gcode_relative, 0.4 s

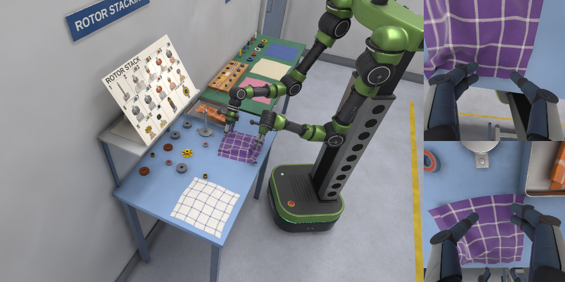R 624 10 53, 5 -3 -100, -42 -91 0, 55, tips 0 -36 145, 12 35 146, -12 35 147. L 457 89 50, 12 -5 -99, -42 -91 -1, 55, tips 0 36 146, 12 -35 147, -12 -35 147. Base. Camera 815 1207 1153, -6 -71 -70, -100 6 2

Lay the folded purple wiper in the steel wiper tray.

T1 G91 G1 X0.0 Y0.2 Z-1.5 A0.0 B0.0 C0.0 S54.9
T2 G91 G1 X0.4 Y0.2 Z-1.6 A0.2 B0.5 C0.1 S55.2
